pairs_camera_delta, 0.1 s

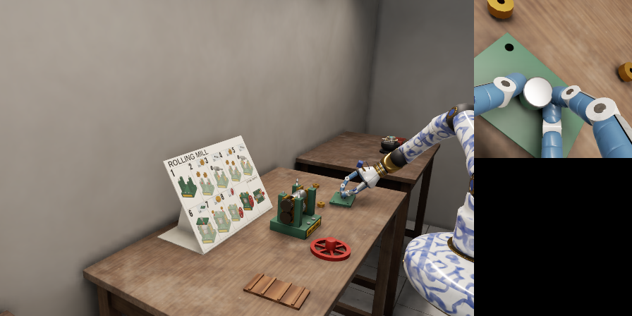R 432 135 1557, -79 54 30, 17 -27 95, 14, tips 0 -35 146, 4 1 147, -5 2 147. Base. Camera 1402, 1 -96 -28

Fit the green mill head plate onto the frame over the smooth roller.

position x=-1 y=-27 z=-30 rotation rx=+0.0 ry=-0.1 rz=+0.2 grip=+18 thumb thumb_x=+0 thumb_y=+25 thumb_z=-10 index index_x=-32 index_y=-17 index_z=-29 middle middle_x=+33 middle_y=-17 middle_z=-30 | base forward=+0 left=+0 turn_left=+0.0
